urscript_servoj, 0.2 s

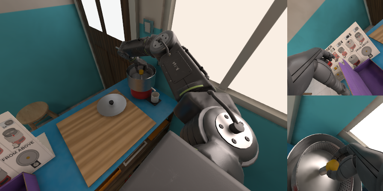R joints 101 42 -137 51 87 -81 117, 569 -528 202, -1 0 -100, -32 -95 0, 26, tips 13 21 104, 19 58 105, 4 59 106, -11 52 102, -23 54 92. L joints 136 86 -120 125 78 -73 40, 451 346 364, 0 0 -100, -100 0 0, 81, tips 13 10 103, 18 -89 104, 3 -90 105, -11 -90 102, -24 -88 86. Torso joints 814. Base. Head -47 47. Camera 110 -59 664, 46 -50 -73, -73 -68 0
servoj([1.7661, 0.7310, -2.3832, 0.8915, 1.5266, -1.4203, 2.0472]) # right
rq_move(174) # right
set_thumb([0.013, 0.021, 0.104]) # right
set_index([0.019, 0.058, 0.105]) # right
set_middle([0.004, 0.059, 0.106]) # right
set_ring([-0.011, 0.052, 0.102]) # right
set_little([-0.023, 0.054, 0.092]) # right
servoj([2.3801, 1.5079, -2.0930, 2.1785, 1.3681, -1.2711, 0.6991]) # left
rq_move(0) # left
set_thumb([0.013, 0.010, 0.103]) # left
set_index([0.018, -0.089, 0.104]) # left
set_middle([0.003, -0.090, 0.105]) # left
set_ring([-0.011, -0.090, 0.102]) # left
set_little([-0.024, -0.088, 0.086]) # left
set_torso([0.814])
set_base([0.000, 0.000, 0.0000])
set_head([-0.8210, 0.8197])

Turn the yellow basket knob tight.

servoj([1.7760, 0.7426, -2.3848, 0.9161, 1.5180, -1.4097, 2.0449]) # right
rq_move(223) # right
set_thumb([0.012, 0.031, 0.101]) # right
set_index([0.018, 0.052, 0.104]) # right
set_middle([0.004, 0.054, 0.104]) # right
servoj([2.3806, 1.5103, -2.0925, 2.1802, 1.3678, -1.2721, 0.6983]) # left
set_base([0.000, 0.000, -0.0006])
